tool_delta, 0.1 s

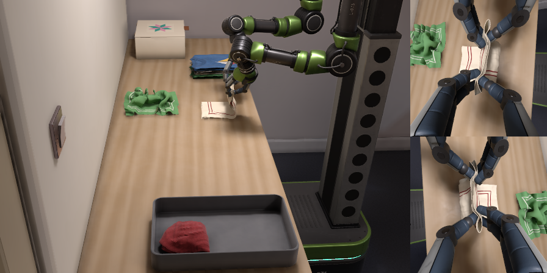R 114 808 1786, -32 83 -45, -93 -37 -2, 0, tips 0 -5 146, 12 5 147, -12 5 148. L 117 807 1705, -38 83 41, 92 37 10, 0, tips 0 6 146, 12 -5 147, -12 -5 147. Base. Camera 914, 1 51 86, 100 -1 0

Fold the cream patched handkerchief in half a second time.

R489522526509500511500t500527483i500478488m500477488 L486473527492499488500t500473484i500522489m500521489 B500500500
